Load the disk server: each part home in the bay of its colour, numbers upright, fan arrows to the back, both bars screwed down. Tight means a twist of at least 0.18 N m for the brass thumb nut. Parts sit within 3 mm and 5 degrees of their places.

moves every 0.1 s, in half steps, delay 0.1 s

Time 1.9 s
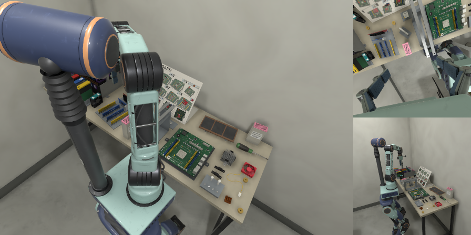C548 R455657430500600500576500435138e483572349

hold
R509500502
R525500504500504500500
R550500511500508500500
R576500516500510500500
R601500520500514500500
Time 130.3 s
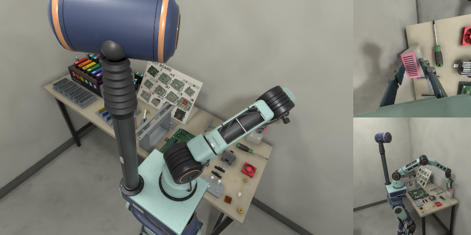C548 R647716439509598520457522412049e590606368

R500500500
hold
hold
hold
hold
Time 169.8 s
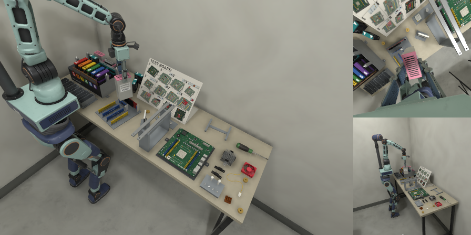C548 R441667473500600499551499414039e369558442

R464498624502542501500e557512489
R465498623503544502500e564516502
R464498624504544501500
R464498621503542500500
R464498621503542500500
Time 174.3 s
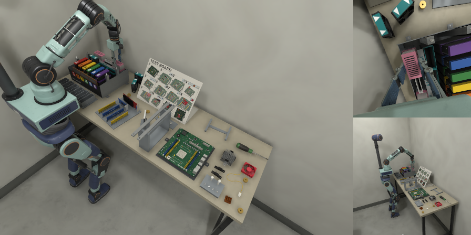C548 R411715574500600499443500418039e408600500

hold
hold
R500524500
R500512500e508506496
R500504500e508504496
R500502500499500502510e503500500
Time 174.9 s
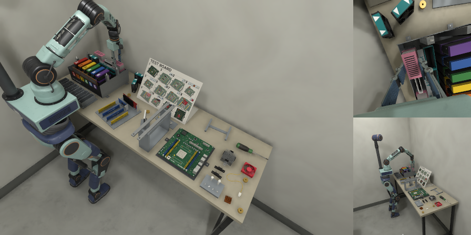C548 R411715574500600500443500418039e408600499

R502502501499500502509e502500501
R500500500e500500500
R500498500500500500500e501500498
hold
hold
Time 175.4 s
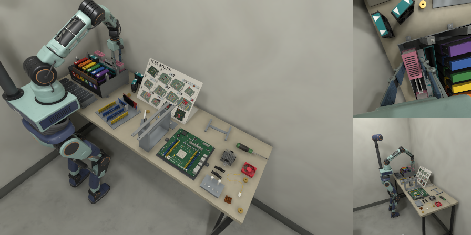C548 R411715574500600500444500417048e408600499

hold
hold
R501486498
R501468498
R500446497500498500500
R503432492500492500480
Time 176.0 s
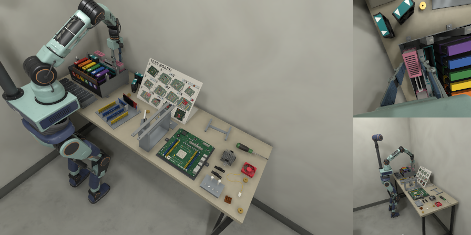C548 R411712574500600500444500417048e408599498

R514436473500484500500
R527452450500476500500
R543474422500466500500e526468431
R552488404499456502500e533470419
R557496395499450502500e528474415
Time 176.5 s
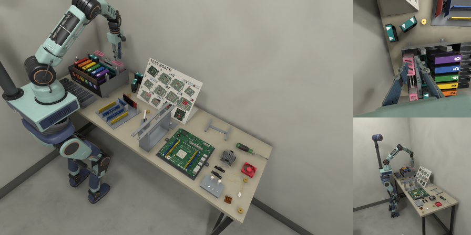C548 R417698563501600500460500408028e409588485

R559500392498444499500e525476413
R558502393498442499500e524482414
R559502392499438502500e521486412
R559504392499436502500e519494411
R558504390498436499500e516498411
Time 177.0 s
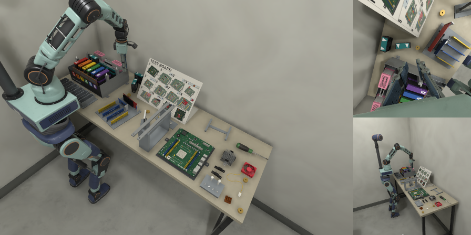C548 R433698534500600500512500401028e416582461

R558504393498436499500e513502411
R559506392498434499500e512508410
R559508392499434502500
R558510390497436500500
R558512393498438499500
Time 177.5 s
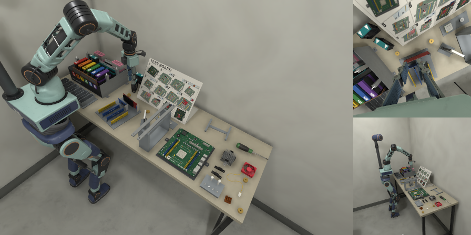C548 R449699504500600501568500427028e419583435

R558514393498440499500e505528412
R558518390498442499500e505536412
R558522393500446500500
R554530402500454500500
R546538412498460499500
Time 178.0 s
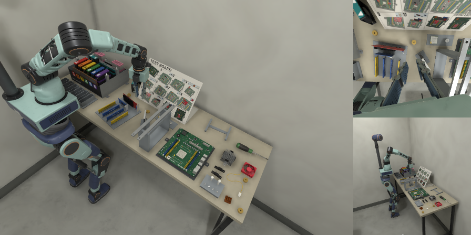C548 R465703474500600501597500474028e420591411

R533546435498468499500e510540462
R521550460498478499500e514538475
R511540483498490499500e515524491
R502526497e510512500
R500512500
